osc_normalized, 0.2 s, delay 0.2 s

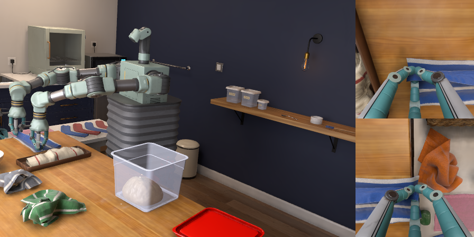R 673 -239 923, 5 1 -100, -36 -93 -2, 0, tips 0 -7 148, 7 3 149, -7 4 149. L 632 31 923, 4 0 -100, 63 -77 3, 0, tips 0 7 148, 6 -2 149, -8 -4 149. Base. Camera 1128 1793 1579, -59 -77 -25, -80 59 9

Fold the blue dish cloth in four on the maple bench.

[0.010, 0.001, 0.000, 0.000, -0.006, 0.000, 0.92, 0.000, -0.012, 0.009, 0.017, 0.010, 0.015, -0.018, 0.014, 0.010, 0.007, 0.000, 0.002, 0.006, -0.007, 0.000, 0.92, 0.000, 0.012, 0.006, 0.022, -0.016, 0.012, -0.016, -0.009, 0.012, 0.000, 0.000, 0.000]
